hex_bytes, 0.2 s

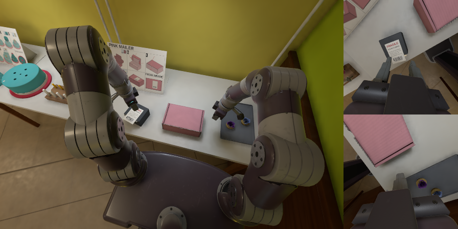R 245 706 392, -11 99 4, 53 2 85, 0. L -204 631 431, 1 99 14, 49 12 -86, 50. Base. Camera 857, 0 86 50, 100 0 0

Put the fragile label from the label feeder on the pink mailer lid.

800800800800800800FF859B76193B8E97639BF786800800800
